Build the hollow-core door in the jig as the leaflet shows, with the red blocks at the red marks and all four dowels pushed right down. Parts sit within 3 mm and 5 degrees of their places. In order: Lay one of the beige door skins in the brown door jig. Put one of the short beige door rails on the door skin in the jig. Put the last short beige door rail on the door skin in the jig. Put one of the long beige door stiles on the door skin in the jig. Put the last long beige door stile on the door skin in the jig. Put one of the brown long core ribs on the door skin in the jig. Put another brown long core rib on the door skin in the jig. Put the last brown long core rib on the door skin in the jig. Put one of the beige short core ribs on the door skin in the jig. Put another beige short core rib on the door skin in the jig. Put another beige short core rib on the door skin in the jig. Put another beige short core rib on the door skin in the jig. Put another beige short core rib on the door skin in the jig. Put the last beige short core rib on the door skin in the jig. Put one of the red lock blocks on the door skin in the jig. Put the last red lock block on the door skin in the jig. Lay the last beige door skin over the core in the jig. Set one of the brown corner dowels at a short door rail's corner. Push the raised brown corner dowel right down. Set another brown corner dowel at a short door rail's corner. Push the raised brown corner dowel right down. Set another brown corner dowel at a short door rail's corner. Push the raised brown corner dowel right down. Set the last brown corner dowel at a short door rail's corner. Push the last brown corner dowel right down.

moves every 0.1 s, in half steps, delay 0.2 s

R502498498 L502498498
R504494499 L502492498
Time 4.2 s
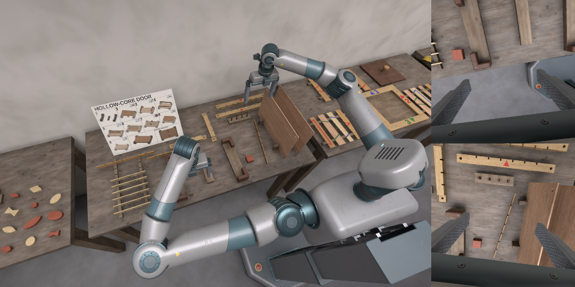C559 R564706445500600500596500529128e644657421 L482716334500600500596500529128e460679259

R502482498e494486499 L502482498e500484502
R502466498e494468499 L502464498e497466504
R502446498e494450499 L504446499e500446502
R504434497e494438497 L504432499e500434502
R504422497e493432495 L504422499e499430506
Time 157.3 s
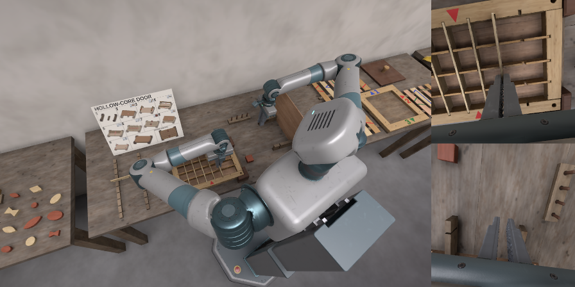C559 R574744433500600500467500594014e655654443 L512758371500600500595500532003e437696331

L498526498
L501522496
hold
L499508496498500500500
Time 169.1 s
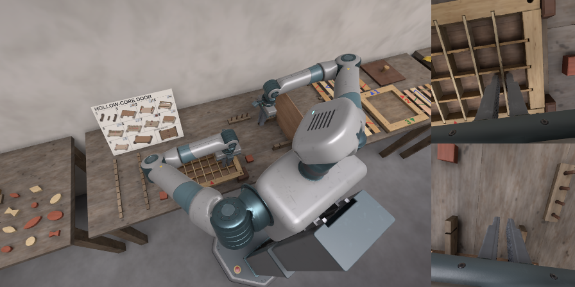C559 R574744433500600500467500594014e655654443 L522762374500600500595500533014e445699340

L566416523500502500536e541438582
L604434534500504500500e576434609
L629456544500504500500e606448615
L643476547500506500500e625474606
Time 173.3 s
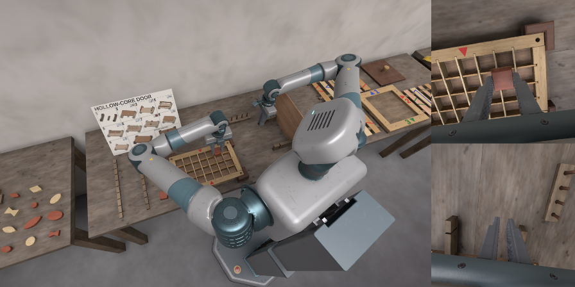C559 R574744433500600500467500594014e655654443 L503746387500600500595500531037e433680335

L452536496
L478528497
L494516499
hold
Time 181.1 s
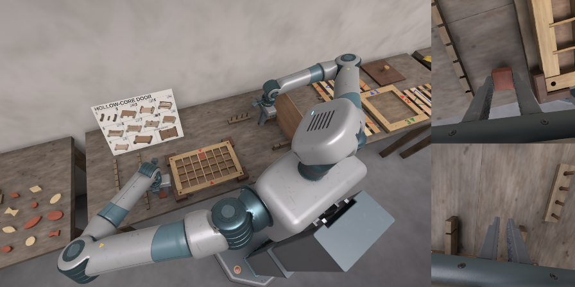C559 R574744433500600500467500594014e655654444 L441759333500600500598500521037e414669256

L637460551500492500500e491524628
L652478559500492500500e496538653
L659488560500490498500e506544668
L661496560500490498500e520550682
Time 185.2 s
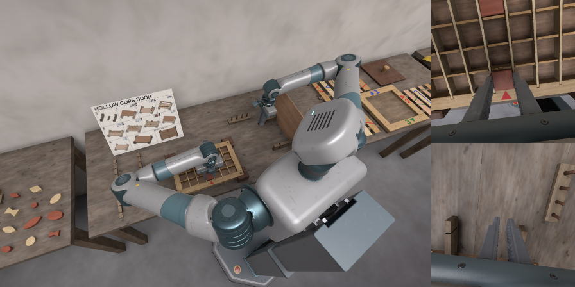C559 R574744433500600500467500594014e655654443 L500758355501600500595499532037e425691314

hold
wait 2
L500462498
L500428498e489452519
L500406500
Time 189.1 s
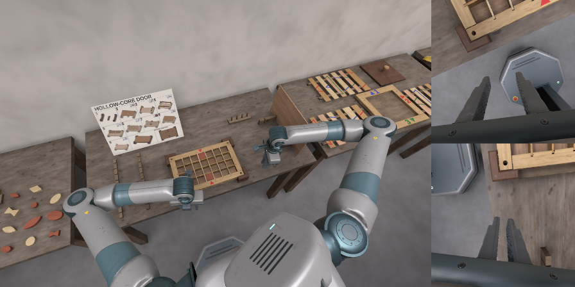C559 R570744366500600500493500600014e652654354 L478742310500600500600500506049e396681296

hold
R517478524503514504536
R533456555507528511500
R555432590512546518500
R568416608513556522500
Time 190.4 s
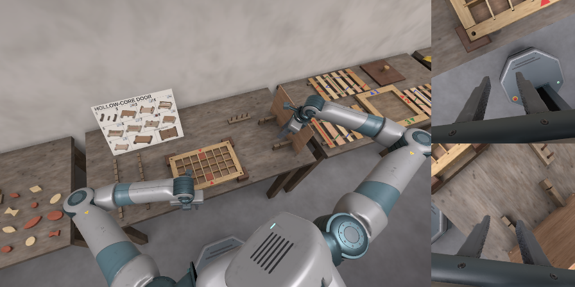C559 R593718403483596521555492583050e672648335 L478742311500600500600500506049e395681295

R589422635519568525500
R584428628517564522500
R567456602514552518500
R545484569511536512500
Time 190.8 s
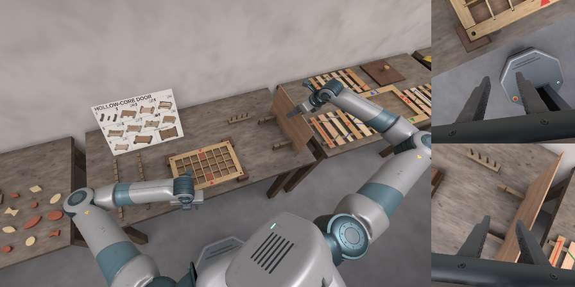C559 R609704427481590538585496552050e674646333 L478742311500600500600500506049e395681295

R523502537507520507500
R510504515
hold
hold
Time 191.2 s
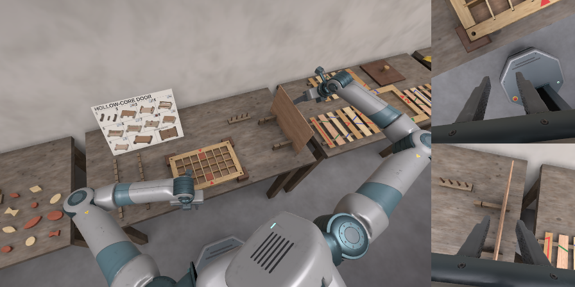C559 R617701438483587546594500535050e673647334 L478742311500600500600500506049e395681295

hold
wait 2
R497496496
R495496495
hold
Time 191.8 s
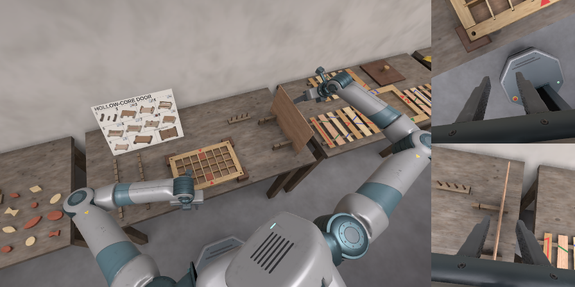C559 R617702439483586547594500534050e673647334 L478742311500600500600500506049e395681295

hold
hold
hold
R496524497500502500490
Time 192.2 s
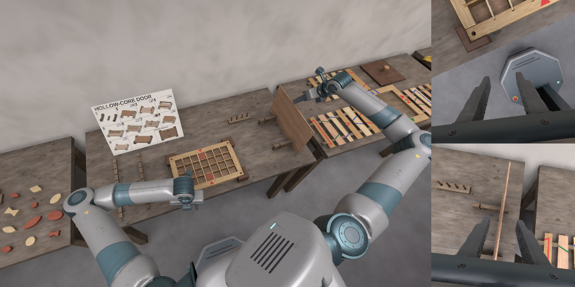C559 R617702439483586547594500534050e673647334 L478742311500600500600500506049e395681295

R492552497
R492574497e490510511
R494576497500502500500e492514511
R496560497e493510509
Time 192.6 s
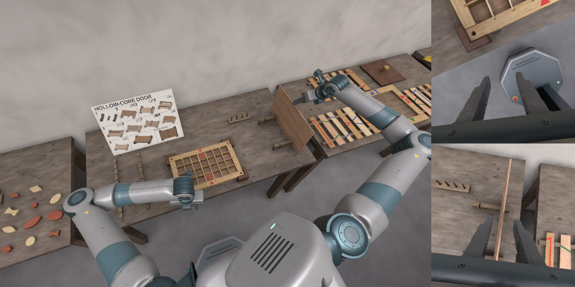C559 R616706439483587547594500533040e673648334 L478742310500600500600500506049e395681295

R499540496
hold
hold
hold
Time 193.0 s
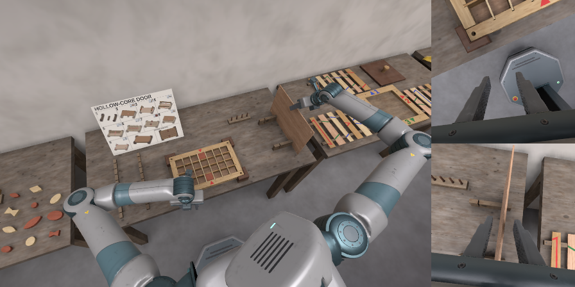C559 R616716439483587547595500532040e672650335 L478742311500600500600500506049e395681295

R498498498500500498460
hold
hold
R498496498500500500500
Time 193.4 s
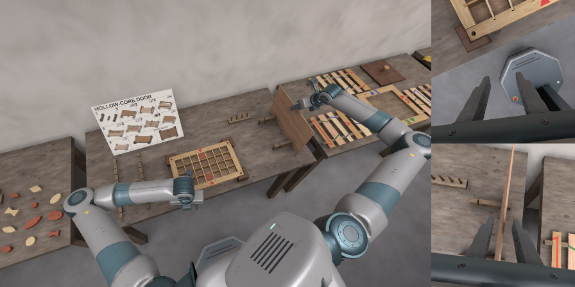C559 R616717439484587547595500532020e672650335 L478742310500600500600500506049e395681295

hold
hold
hold
hold
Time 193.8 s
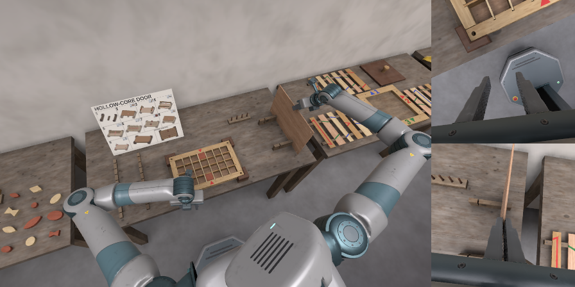C559 R616717439484587547595500532004e672650335 L478742311500600500600500506049e395681295

hold
R500496498
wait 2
R501460496
R499426496
R491394491504496497500
R476390483509492491500
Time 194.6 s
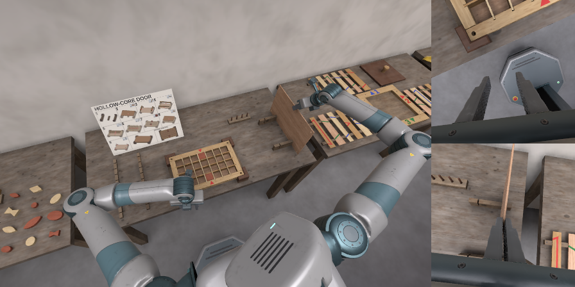C559 R616715439484587547595500532004e672649335 L478742311500600500600500506049e395681295

R448416463523480481500
R419448445535468468500
R395480427543460461500e505496493
R379494421546454460500e497502504
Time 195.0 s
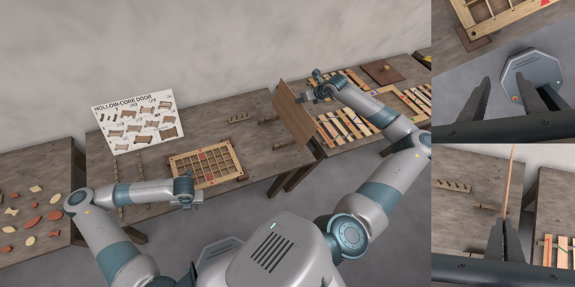C559 R612700436486585552592492538004e673646333 L478742311500600500600500506049e395681295

R374506417547450462500
R370516416547448466500
R366528414549446468500
R364536413548444472500
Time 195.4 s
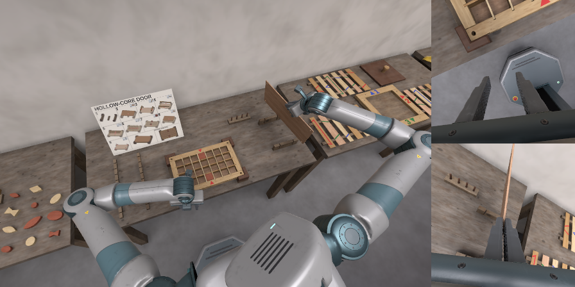C559 R594699425490572569576461552004e673648333 L478742310500600500600500506049e395681295

R363546409550444474500e464546540
R361552407549444478500e458556545
R362558403547446480500e449564552
R366562401547448482500e441578553
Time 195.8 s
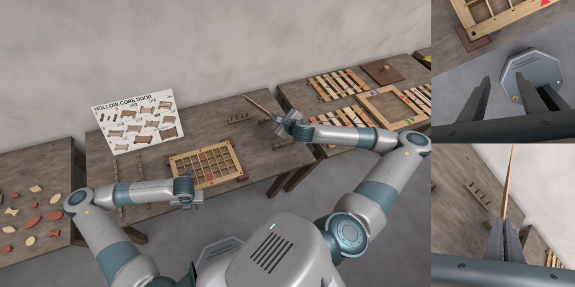C559 R576705414479556580554438557004e670652337 L478742311500600500600500506049e395681296

R370564398544452486500e433588552
R375566392542454487500e427596547
R380564385540458489500e420604542
R385564378538462491500e412610537
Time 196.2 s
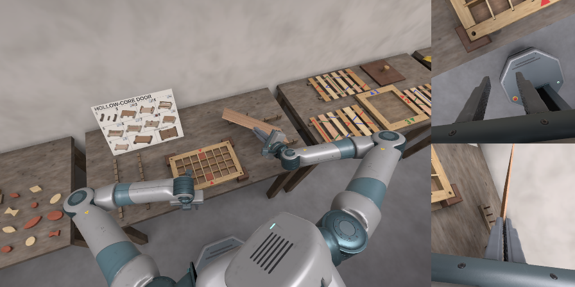C559 R552716397459536584528418549004e659668347 L478743311500600500600500506049e395681296

R390562372538466491500e405616530
R392560371536468491500e400616523
R394558369536470491500e395618514
R397558367535470493500e393616504
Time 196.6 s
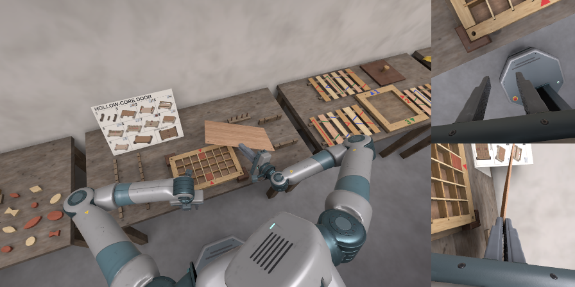C559 R534727379443522579514408535004e644686352 L478742311500600500600500506049e396681296

R397558367535472493500e390614495
R401558368535472493500e389608487
R409554379533476492500e397594482
R423552397529480492500e412578480
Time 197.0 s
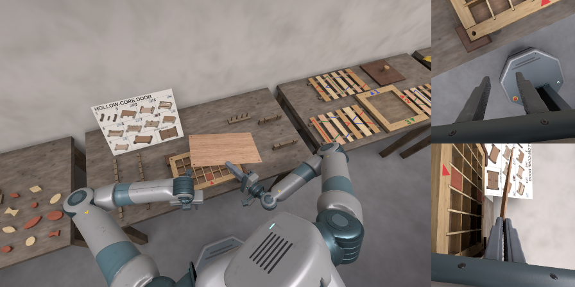C559 R519736361433512574506402521004e632700353 L478742310500600500600500506049e396681296

R447548426521486495500e436556481
R470546456
R487544478
R495540491
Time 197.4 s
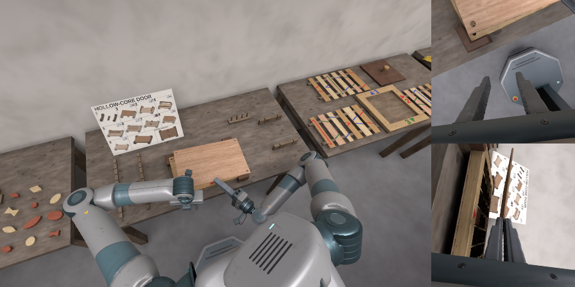C559 R505746343425503566500400504004e616715349 L478742310500600500600500506049e396681296

R499528496
hold
hold
hold
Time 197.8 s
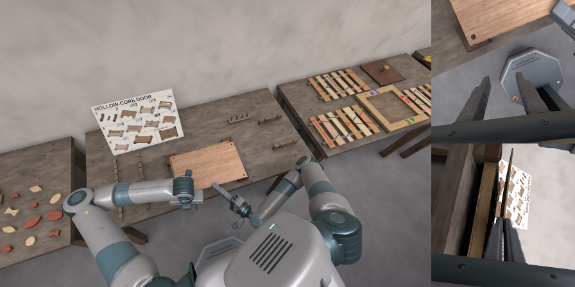C559 R504752342424503565499400503004e615718348 L478742310500600500600500506049e395681295

R502498498502500500500
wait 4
R502498500
hold
hold
hold
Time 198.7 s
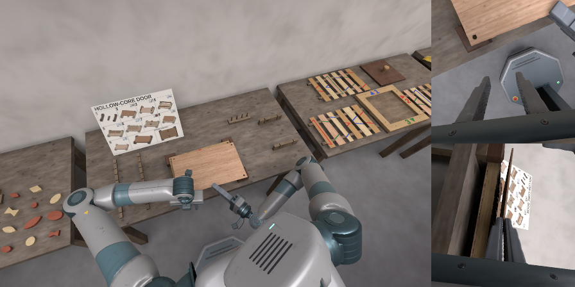C559 R504752342424503566499400503004e615718348 L478742310500600500600500506049e395681295

R503500496504498501500
R503502496504496501500e515500496
R505502495504494501500e523502491
R505504495504492501500e528502490
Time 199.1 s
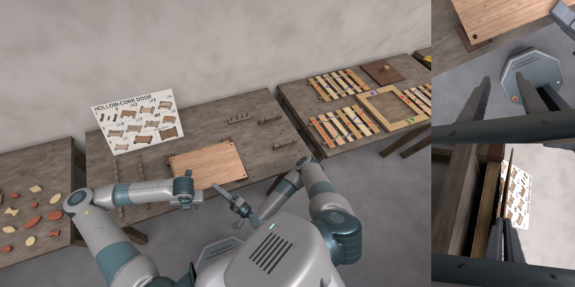C559 R505753342424502565499400503004e615718347 L478742310500600500600500506049e396681295

R504508497
R504514497
R502516498
R500518498
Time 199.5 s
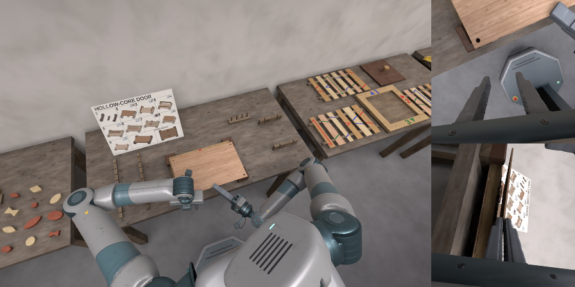C559 R505754341422502562499400501004e619718346 L478742310500600500600500506049e395681295

R500512498
hold
hold
hold
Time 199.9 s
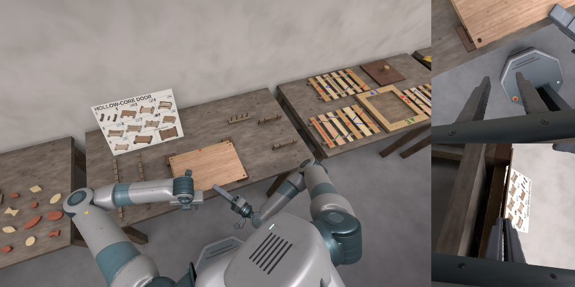C559 R505756341422501562499400500004e619719345 L478742310500600500600500506049e395681296

R500500498498500500510
R500500498498500500509
hold
hold
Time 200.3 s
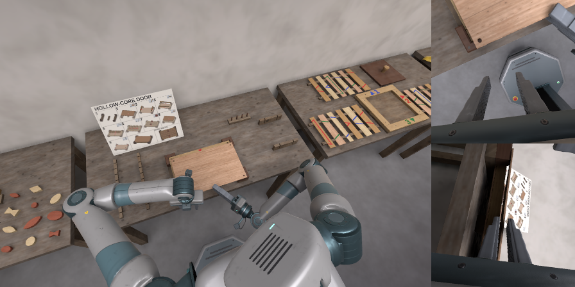C559 R505757341422501562499400501013e619719345 L478742310500600500600500506049e395681296

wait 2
R518498484
R532496474
R531494466
R514490468
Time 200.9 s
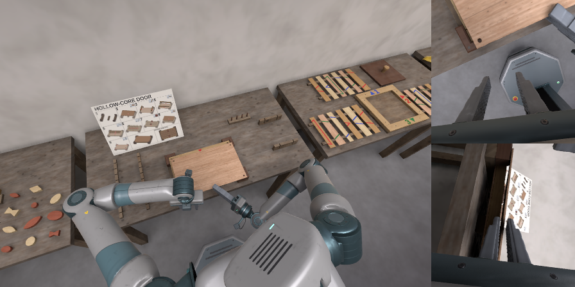C559 R506757341422501562499400501013e621720344 L478743310500600500600500506049e395681296

R492486473e486508498
R474486480
R469488492
R471490504
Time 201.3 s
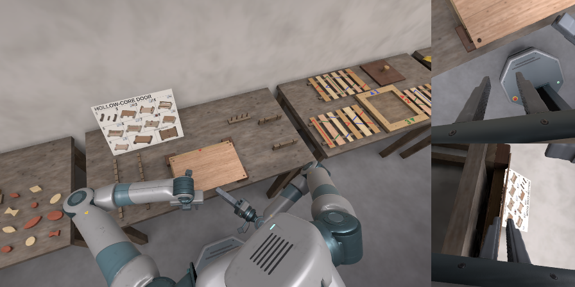C559 R509756336422501562499400501013e622721343 L478742310500600500600500506049e395681295

R478494515
R485496524
R488498527
R491498525
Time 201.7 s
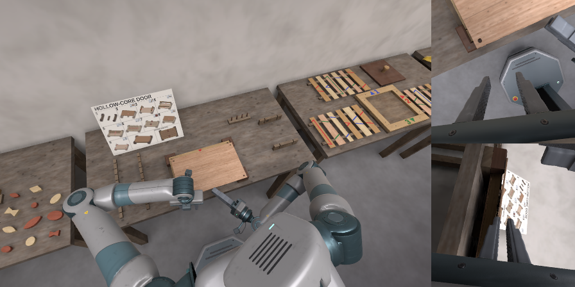C559 R504754337422501562499400501013e617721344 L478742310500600500600500506049e395681295

R491498521e494486515
R494498517
hold
hold
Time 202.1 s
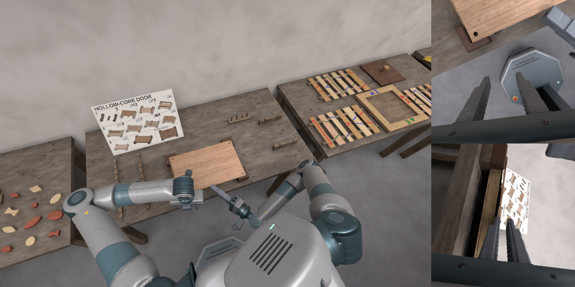C559 R502754341422501562499400501013e617719346 L478742310500600500600500506049e395681295

hold
hold
hold
hold
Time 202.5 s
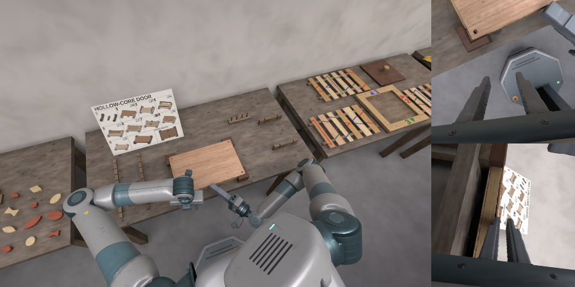C559 R502754342422501562499400501013e617719346 L478742310500600500600500506049e395681295

R507488481
R513472465
R513432465e511490506
R510396483498500498527e511468522
R511392526485504490500e516436545
R516414565470510480500e523412558
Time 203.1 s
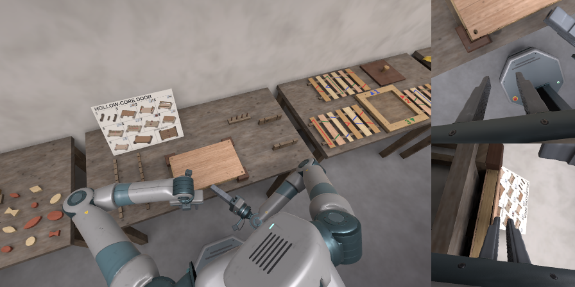C559 R503748338422502562499400502013e618718346 L478743310500600500600500506049e395681295

R523454596458516470500e524394564
R532488609448518465500e525378566
R537508614445520462500e522366563
R540516610441520460500
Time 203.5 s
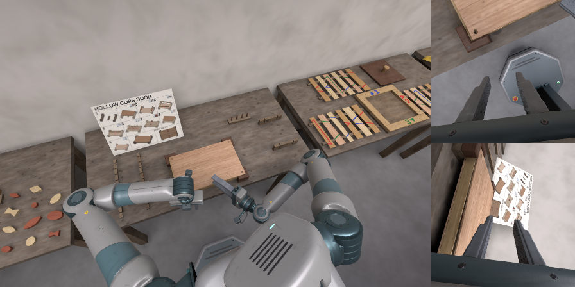C559 R505736346425516565491401514040e621708353 L478742310500600500600500506049e395681295

R542516607441522460500
R545514603441522458500
R547510599441522458500
R548506595441522458500
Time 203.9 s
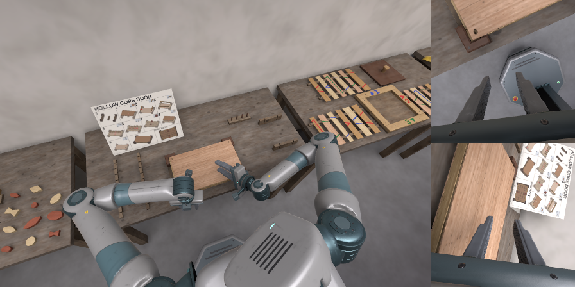C559 R511738364439550561475414545040e624687362 L478742311500600500600500506049e396681295

R548504593441524460500e482364528
R548502593439524460500e469378524
R550498595439524458500e463420519
R551494600437526457500e449466517
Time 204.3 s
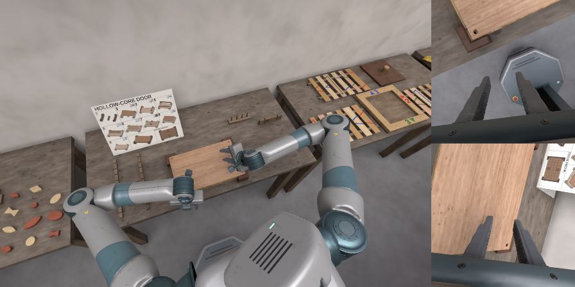C559 R519741382463582545464443574040e623660369 L478742310500600500600500506049e396681296

R550492593435524457500e433492519
R542494578441522462500
R532494559452516469500
R520492535470510482500
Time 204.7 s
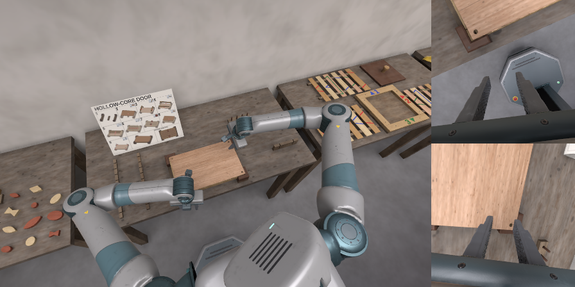C559 R527741397486597521466475591040e618655371 L478742310500600500600500506049e396681296

hold
hold
hold
hold
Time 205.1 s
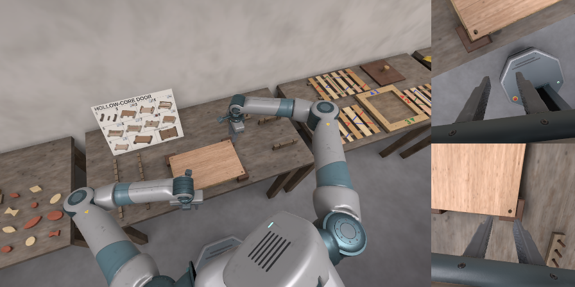C559 R531740405499600500471500596040e609655373 L478743311500600500600500506049e396681296

hold
hold
hold
B504499500
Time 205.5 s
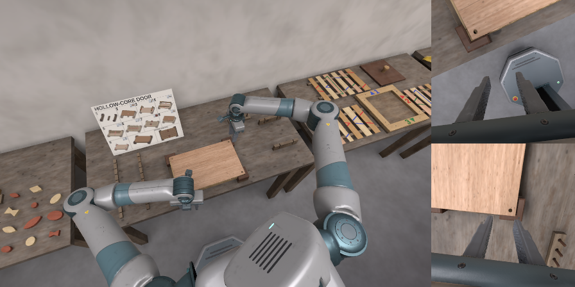C559 R531740405500600500471500596040e609655373 L478742310500600500600500506049e396681296

B514497500
B527493500
B536491500
B538490500
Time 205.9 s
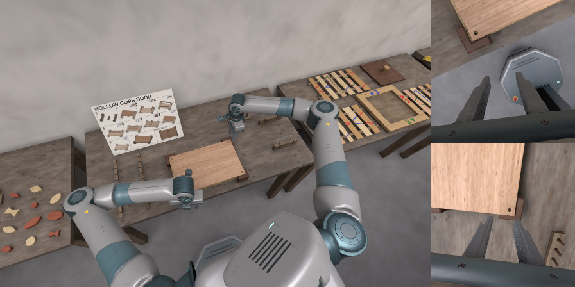C559 R531739408500600501471499596040e608655379 L478742313500600501600500506049e395681301

B533492500
B522495500
hold
hold
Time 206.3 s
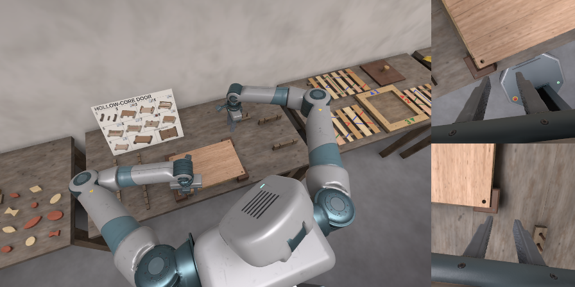C559 R529741425500600499471501596040e607655393 L476743331500600499600500506049e394681315

hold
hold
hold
hold
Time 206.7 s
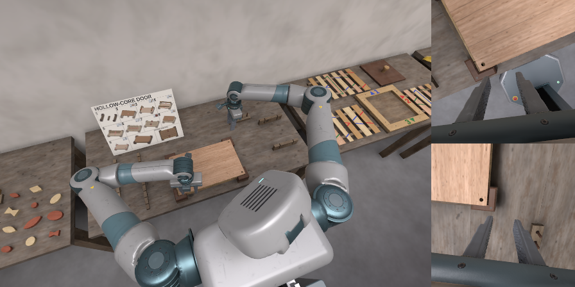C559 R530739423500600500471499596040e607655392 L477742329500600501600500506049e394681315

R500500500
hold
hold
hold
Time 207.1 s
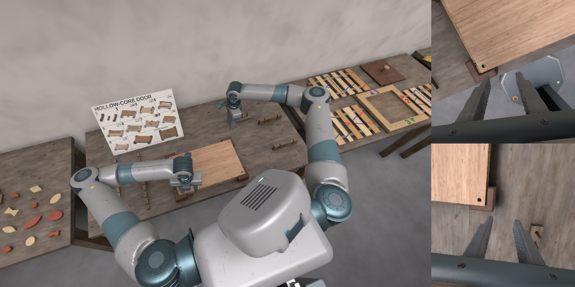C559 R529740425500600500471500596040e607655393 L476743330500600500600500506049e394681315

hold
R512506469
R525512437500498500500
R539518404500496500500
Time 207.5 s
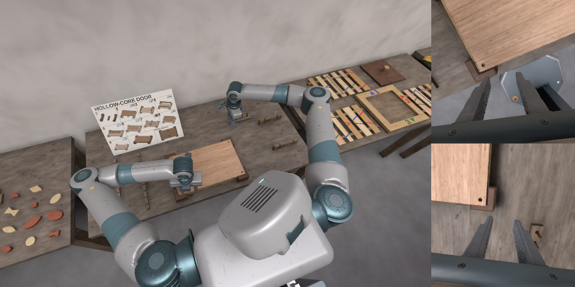C559 R529740425500600500471500596040e607655393 L476742330500600500600500506049e394681315

R548522385500494500500
R549526375e559510484
R549528375498494500500
R543530389
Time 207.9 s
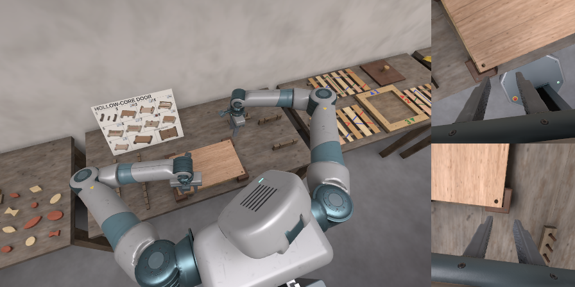C559 R534742413500600501470499595040e614656391 L476742330500600500600500506049e394681315

R537534406
R526534425
R520532442
R511524461
